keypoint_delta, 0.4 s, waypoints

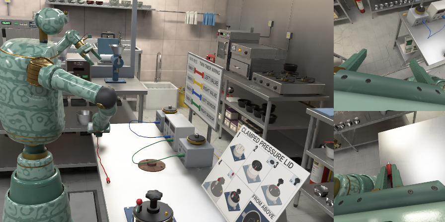R -325 693 1776, -22 59 78, 96 0 27, 13. L -427 390 2257, 73 68 -7, -22 14 -97, 110. Base. Camera 708, 2 29 96, 100 -7 0

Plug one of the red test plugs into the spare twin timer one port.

R511463480549489523526489508 L500500500 B500500500
